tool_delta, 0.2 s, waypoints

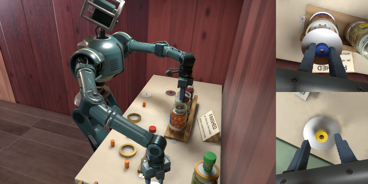R 81 744 599, 1 100 1, 91 -1 42, 49. L 247 547 993, 0 100 0, 34 0 94, 25. Base. Camera 791, 1 47 88, 100 -2 0

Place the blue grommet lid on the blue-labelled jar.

R502501524500500499495 L506500530500501500497 B500500500
